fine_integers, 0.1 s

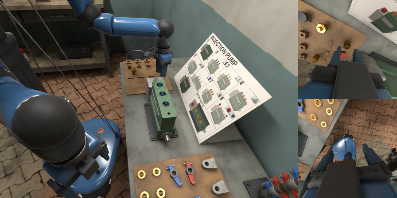R 333 -360 182, 0 0 -100, -50 -87 0, 94. L 510 176 86, 0 0 -100, 48 -88 0, 39. Base. Camera 476 -474 590, -2 67 -74, 100 7 3
33256,-36011,18164,-30332,8127,11,9400,50991,17630,8621,30441,7737,73,3913,0,0,0

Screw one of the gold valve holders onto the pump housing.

33254,-35997,18190,-30332,8127,11,9400,51005,17626,8492,30447,7736,79,3913,-8,10,2
